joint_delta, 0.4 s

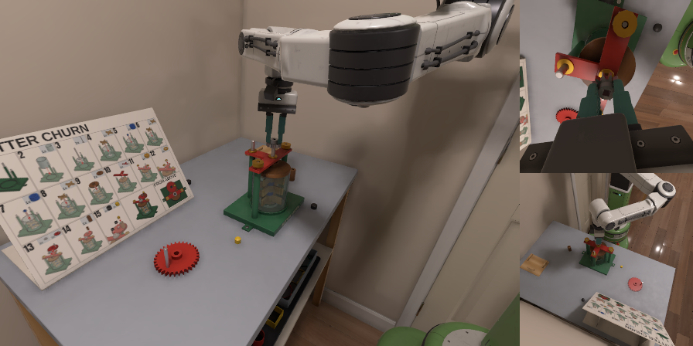R joints -80 80 93 118 -80 -92 25, 672 129 234, 0 0 -100, -89 -46 0, 20. Torso joints 579. Base. Camera 359 724 472, 45 -76 -46, -84 -53 6

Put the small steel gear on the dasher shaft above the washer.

R499496506498507503502480 B500500500
